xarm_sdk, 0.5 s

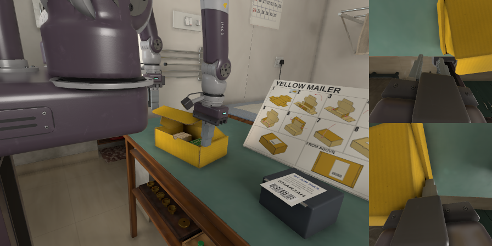R 381 -43 87, 0 8 -100, 18 -98 -8, 0. L 333 234 153, 1 -2 -100, -17 -98 2, 38. Base. Camera -12 -483 328, 55 78 -30, 83 -56 4
right.set_servo_cartesian([380.5, -42.6, 87.3, -175.5, -0.6, 10.2])
right.set_gripper_position(0)
left.set_servo_cartesian([332.8, 233.7, 153.3, 178.9, -0.6, -10.0])
left.set_gripper_position(342)
base.move(0.0, 0.0, 0.0)

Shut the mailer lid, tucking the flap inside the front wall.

right.set_servo_cartesian([381.0, -43.2, 79.2, -175.8, -0.5, 10.2])
left.set_servo_cartesian([340.3, 198.9, 186.5, 180.2, -0.2, -55.8])
left.set_gripper_position(649)
base.move(0.0, 0.2, 0.0)
